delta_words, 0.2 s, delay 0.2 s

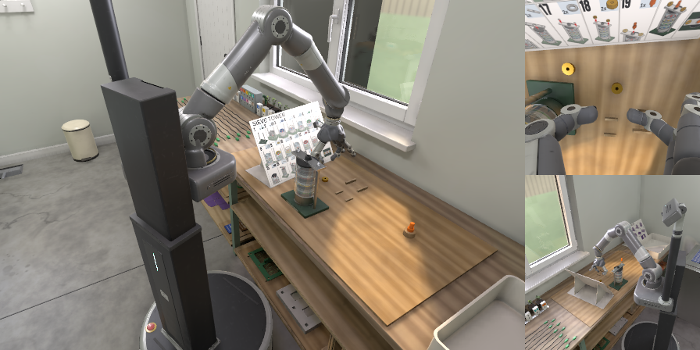R 277 660 1160, -1 100 0, 85 1 52, 43, tips 0 -34 158, 30 119 162, 0 32 160, -30 125 157. Base. Camera 780, 0 53 85, 100 0 0

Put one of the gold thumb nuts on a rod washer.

R right 5 down 66 away 12 ccw 2 tipright 1 close 1t500500500i500506494m500500500r500500500 B500500500
